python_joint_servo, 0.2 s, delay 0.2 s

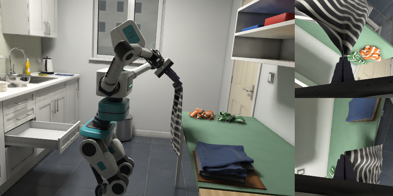R joints 153 37 -114 121 -89 70 -9, 482 -130 1153, 76 2 -65, -65 -2 -76, 2. L joints 119 41 -75 123 77 -101 -55, 475 147 1153, 76 2 -65, -48 70 -54, 3. Torso joints 286. Base. Camera 413 -1616 1353, -9 98 -20, 99 10 7
right.servo_j([2.668, 0.648, -1.983, 2.120, -1.551, 1.228, -0.160])
right.gripper.move(0.002)
left.servo_j([2.073, 0.712, -1.307, 2.148, 1.346, -1.756, -0.962])
left.gripper.move(0.003)
torso.move(0.286)
base.move(0.000, 0.000, 0.000)

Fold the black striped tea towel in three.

right.servo_j([2.524, 0.658, -2.001, 2.158, -1.657, 1.204, -0.109])
right.gripper.move(0.000)
left.servo_j([1.962, 0.728, -1.370, 2.191, 1.276, -1.703, -0.925])
left.gripper.move(0.000)
